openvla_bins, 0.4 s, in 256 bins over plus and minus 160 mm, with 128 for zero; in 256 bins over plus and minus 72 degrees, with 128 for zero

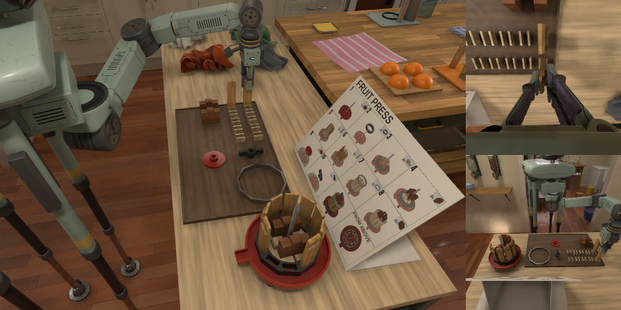R 55 -253 1077, 0 70 72, -17 -71 69, 11. Base. Camera 702, 0 -70 -71

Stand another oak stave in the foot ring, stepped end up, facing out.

127 121 103 128 124 124 0 128 128 128
